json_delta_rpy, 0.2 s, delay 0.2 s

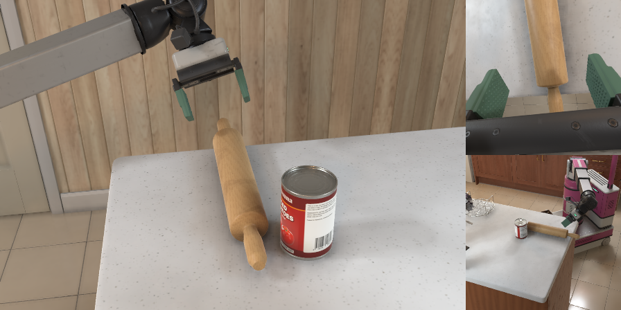R 549 875 111, 60 -31 -74, -68 -68 -27, 94. Camera 1099 225 510, -54 67 -51, 79 61 -3

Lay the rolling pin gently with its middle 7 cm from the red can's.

{"arm": {"position": {"x": 14.4, "y": -8.0, "z": -25.2}, "rotation": {"roll": 0.2, "pitch": 0.1, "yaw": 0.3}, "grip": 0.82}}
